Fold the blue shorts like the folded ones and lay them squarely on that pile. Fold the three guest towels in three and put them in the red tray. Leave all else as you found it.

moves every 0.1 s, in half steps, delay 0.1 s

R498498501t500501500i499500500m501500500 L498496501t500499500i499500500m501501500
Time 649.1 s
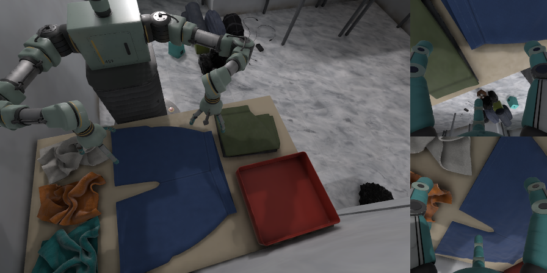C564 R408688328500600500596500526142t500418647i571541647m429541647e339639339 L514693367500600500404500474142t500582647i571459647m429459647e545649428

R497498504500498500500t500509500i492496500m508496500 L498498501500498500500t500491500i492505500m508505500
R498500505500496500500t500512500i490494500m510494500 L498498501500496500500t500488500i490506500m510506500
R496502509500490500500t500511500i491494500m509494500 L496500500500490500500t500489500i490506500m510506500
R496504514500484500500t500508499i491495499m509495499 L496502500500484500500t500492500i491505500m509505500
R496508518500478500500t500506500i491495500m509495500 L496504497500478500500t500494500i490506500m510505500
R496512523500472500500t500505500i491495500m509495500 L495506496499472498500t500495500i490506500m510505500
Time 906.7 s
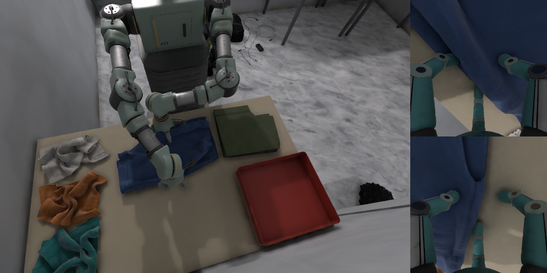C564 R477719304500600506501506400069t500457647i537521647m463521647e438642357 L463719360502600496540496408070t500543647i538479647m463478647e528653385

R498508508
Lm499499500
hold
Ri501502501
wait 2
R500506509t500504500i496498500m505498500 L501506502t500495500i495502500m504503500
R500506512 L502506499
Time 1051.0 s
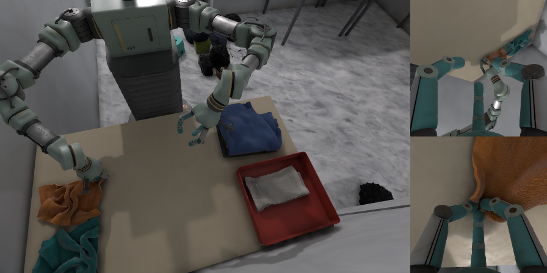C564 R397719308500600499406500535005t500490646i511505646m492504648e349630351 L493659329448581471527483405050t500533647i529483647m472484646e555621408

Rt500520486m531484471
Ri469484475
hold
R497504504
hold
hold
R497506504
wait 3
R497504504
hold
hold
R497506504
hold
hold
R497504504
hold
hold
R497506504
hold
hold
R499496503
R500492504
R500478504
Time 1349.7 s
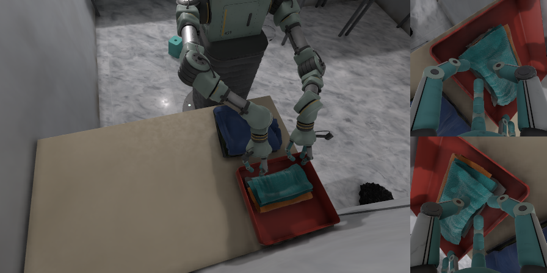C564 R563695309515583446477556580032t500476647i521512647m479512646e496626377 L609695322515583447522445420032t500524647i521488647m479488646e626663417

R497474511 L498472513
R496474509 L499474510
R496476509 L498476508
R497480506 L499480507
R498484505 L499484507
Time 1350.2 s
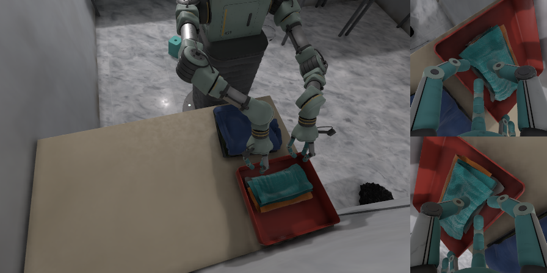C564 R562690311515584447477555580032t500476647i521512647m479512646e494623377 L608690324515583447522445420032t500524647i521488647m479488646e627661417

R499488503 L500490504501500502500
hold
hold
hold
R498494505t500496500i503502500m496502500 L498494505t500504500i504498500m496498500
R497492506t500487500i511506500m489507500 L499490507t500513500i511494500m489493500
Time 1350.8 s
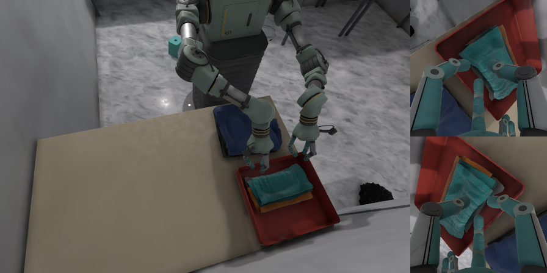C564 R562689311515584447477555580032t500476647i521512647m479512646e494621377 L608689324514584447523445419032t500524647i521488647m479488646e628660417

R494484510503500501500t500480500i518510500m482511500 L501484511502500499500t500521500i518490500m482489500
R492480511t500475500i523513500m477513500 L500478513t500526500i522487500m477487500
R490472515503500501500t500473500i524514500m475514500 L501470518503500501500t500527500i524486500m476486500
R486468517503500501500t500475500i525514500m475514500 L503466521504500500500t500524500i525486500m475486500
R485462518504500500500t500473500i525514500m475514500 L503462523505500502500t500527500i525486500m475486500
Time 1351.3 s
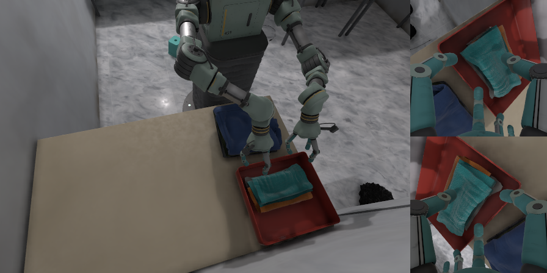C564 R561686313514584448477553581085t500449647i543525647m457525647e493619378 L608686326515584448522446419085t500552647i543475647m457475647e629659417

R485462519505500502500t500479499i520511499m480512499 L503462526t500521500i520489500m479488500
R484460520505500502500t500486500i513507499 L503460526505500502500t500512500i513493499m487493499
R484460520t500494499 L503460526t500507499
R484462520505500502500t500497500 L504460525505500502500t500504499
R484462520 L504464528t500502500
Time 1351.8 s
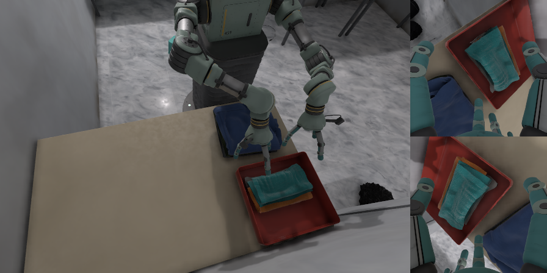C564 R558678316514586451476551583142t500419647i571541646m429541646e488613379 L609678331514586451523449417142t500580647i571460647m429459647e632655417

R484464520505500502500 L504462528505500502500
R482464521 L504464528t500499500
R482464521505500502500 L504464528505500502500
R482464521505500502500t500501500 L505464527505500502500
R482464521505500502500 L505464527505500502500
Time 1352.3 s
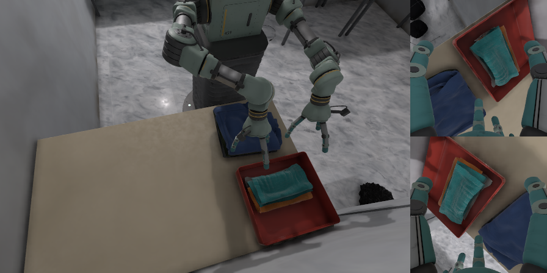C564 R554670320513588454476548585142t500417647i571541647m429541646e484607380 L610670336513588454523452415142t500582647i571460647m429459646e635650418

R481464519505500502500 L505464527505500502500
R482464521505500502500 L505464529507500501500
R482466521506500503500 L505464529507498501500
R480466522506500503500 L505464529507500501500
R479466520508502502500 L506466528506500503500
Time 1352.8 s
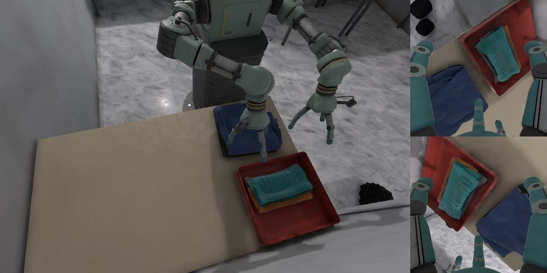C564 R550663325512590458475544587142t500418647i571541647m429541646e481602382 L612663342512590458524456413142t500582646i571460647m429459646e638643419

R479466520 L506466528506500503500
R479466520507500501500 L507466530506500503500
R480466522505500502500 L506464531505500502500
R477466521506500503500 L507464530505500502500
R478466523506500503500 L507466530507500501500
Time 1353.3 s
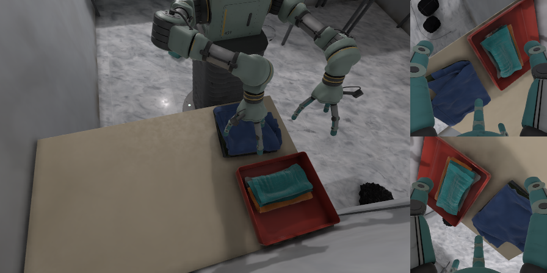C564 R545656329511592463475539589142t500418647i571541647m429541646e477597385 L613656348511592462525461411142t500582646i571460647m429459646e642635421

R477466521505500502500 L507466530508500502500
R477468521507500501500 L507468530
R477468521507500501500 L507468530505500502500
R478468523508500502500 L506468531505500502500
R478468523 L508468532508500502500
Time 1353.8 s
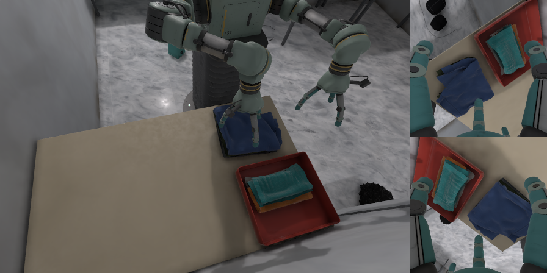C564 R541649333509594467475534591142t500418647i571541647m429541646e473593388 L615649354510594467525465410142t500582646i571460647m429459646e646627424

R476468522505500502500 L508466532508500502500
R476470522505500502500 L508468532
R476468522506500503500 L508468532505500502500
R476472522506500503500 L508470532505500502500e509464516
R478474519505500502500e495484512 L506474528505500502500
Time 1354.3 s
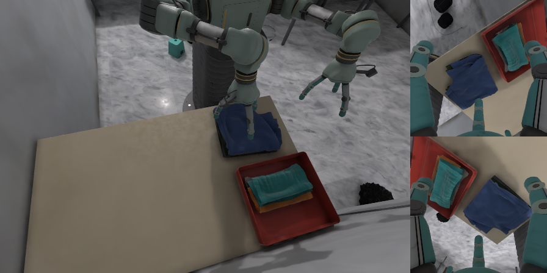C564 R535643338508596472474529592142t500418647i571541647m429541646e470589391 L617643361509596472526470408142t500582646i571460647m429459646e649619427

R482478517505500502500 L506478524505500502500
R488482511 L504484516
R493490508503500501500 L502488512
R496494505
L500496504
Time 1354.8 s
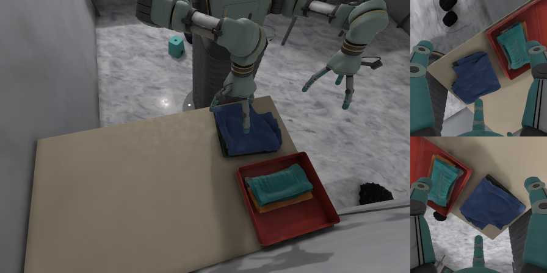C564 R532639341507597475474526593142t500418647i571541647m429541646e468586393 L618639365507596475526474407142t500582646i571460647m429459646e651613431

hold
hold
hold
hold
R501498502
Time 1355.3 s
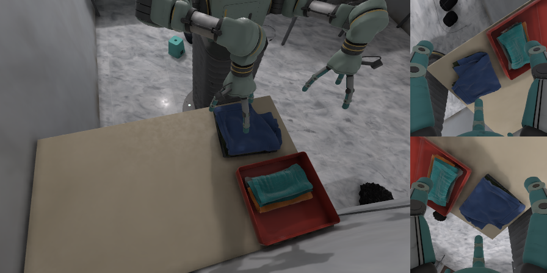C564 R532638341507597476474525593142t500418647i571541647m429541646e468586393 L618638366507597475526474407142t500582646i571460647m429459646e651613431

hold
hold
hold
